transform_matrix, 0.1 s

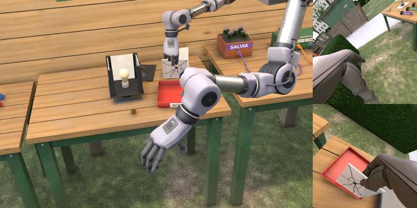R 221 -361 188, -13 -31 -94, 37 87 -33, 0, tips 15 39 124, 21 53 126, 5 52 126, -12 43 56, -28 40 51. L 592 425 346, 0 0 -100, -100 0 0, 96, tips 15 12 123, 26 -105 124, 5 -106 125, -16 -106 122, -40 -102 103. Base. Camera 846 1102 1026, -27 -78 -57, -93 36 -4
right matrix: -0.922 0.365 -0.129 0.221 0.388 0.870 -0.306 -0.361 0.001 -0.332 -0.943 0.188; gripper: 0.000; thumb: 0.015 0.039 0.124; index: 0.021 0.053 0.126; middle: 0.005 0.052 0.126; ring: -0.012 0.043 0.056; little: -0.028 0.040 0.051
left matrix: 0.000 -1.000 0.000 0.592 -1.000 0.000 0.001 0.425 -0.001 0.000 -1.000 0.346; gripper: 0.096; thumb: 0.015 0.012 0.123; index: 0.026 -0.105 0.124; middle: 0.005 -0.106 0.125; ring: -0.016 -0.106 0.122; little: -0.040 -0.102 0.103
base: 0.000 0.000 0.000

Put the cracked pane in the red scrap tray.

right matrix: -0.922 0.365 -0.131 0.220 0.388 0.868 -0.311 -0.363 0.000 -0.337 -0.941 0.181; thumb: 0.018 0.064 0.113; index: 0.020 0.039 0.120; middle: 0.005 0.041 0.119; ring: -0.012 0.042 0.057; little: -0.027 0.040 0.051
left matrix: 0.001 -1.000 0.000 0.592 -1.000 -0.001 0.000 0.424 0.000 0.000 -1.000 0.346
